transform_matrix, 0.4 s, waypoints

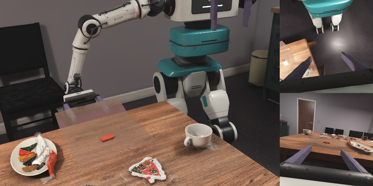R 295 -608 770, 98 17 -7, 17 -99 0, 125. L 369 -56 1074, 0 0 -100, 0 100 0, 128. Camera 1328 -725 1298, -87 27 -40, 31 95 -4
right matrix: 0.072 0.169 0.983 0.295 0.011 -0.986 0.169 -0.608 0.997 -0.001 -0.073 0.770; gripper: 0.125
left matrix: -1.000 0.000 0.000 0.369 0.000 1.000 0.000 -0.056 0.000 0.000 -1.000 1.074; gripper: 0.128

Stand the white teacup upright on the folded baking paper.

right matrix: 0.118 0.168 0.979 0.354 0.017 -0.986 0.167 -0.598 0.993 -0.003 -0.119 0.804
